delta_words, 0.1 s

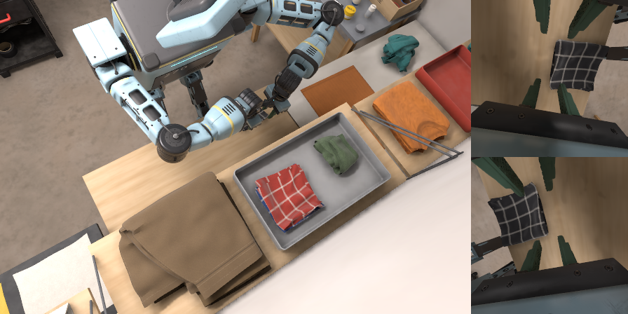R 169 1122 577, 12 99 12, 53 4 -85, 33. L 254 1120 632, -17 98 -6, -48 -3 88, 35. Base. Camera 1988, 10 93 35, 99 -10 0

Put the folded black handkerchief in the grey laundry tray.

R right 1 down 35 away 18 tipaway 2 L right 2 down 36 away 19 tipaway 2 ccw 1 tipleft 1
